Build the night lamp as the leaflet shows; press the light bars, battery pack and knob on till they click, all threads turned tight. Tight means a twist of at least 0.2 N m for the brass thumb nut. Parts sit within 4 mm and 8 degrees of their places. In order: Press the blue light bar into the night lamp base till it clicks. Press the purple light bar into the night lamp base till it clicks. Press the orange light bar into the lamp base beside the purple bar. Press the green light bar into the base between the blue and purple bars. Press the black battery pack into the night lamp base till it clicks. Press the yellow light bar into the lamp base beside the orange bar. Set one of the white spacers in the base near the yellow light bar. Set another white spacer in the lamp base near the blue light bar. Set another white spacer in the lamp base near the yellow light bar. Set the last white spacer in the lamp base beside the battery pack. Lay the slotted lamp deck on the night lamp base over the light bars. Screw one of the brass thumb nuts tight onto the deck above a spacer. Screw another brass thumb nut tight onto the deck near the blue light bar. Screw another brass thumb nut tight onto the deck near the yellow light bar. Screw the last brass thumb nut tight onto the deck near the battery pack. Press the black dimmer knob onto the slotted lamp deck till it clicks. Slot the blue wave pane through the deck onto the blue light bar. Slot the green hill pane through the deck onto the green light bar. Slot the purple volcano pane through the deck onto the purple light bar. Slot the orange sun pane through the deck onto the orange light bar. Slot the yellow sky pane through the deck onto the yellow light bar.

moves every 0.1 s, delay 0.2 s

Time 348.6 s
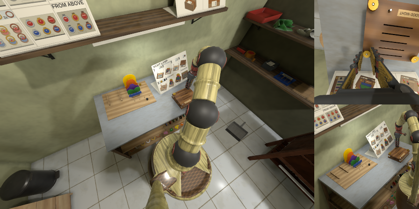C558 R578698429500600499410500456023e555567347

R499497501501560500500
R499498501501561500500
R499498501501561500500
R499498501501561500500
R499498501501560500500
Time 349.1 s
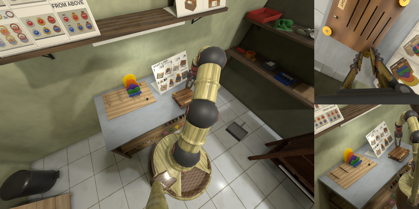C558 R578698429500600499415501552023e555567347

R499498501501560500500
R499497501501561500500
R499497501501561500500
R499498501501561500500
R500498501501560500500
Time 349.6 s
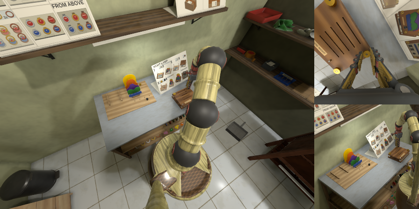C558 R578698429500600499510501599023e555567347

R500498501501556500500
R499498501501536499500
R499497500501514499500
hold
hold
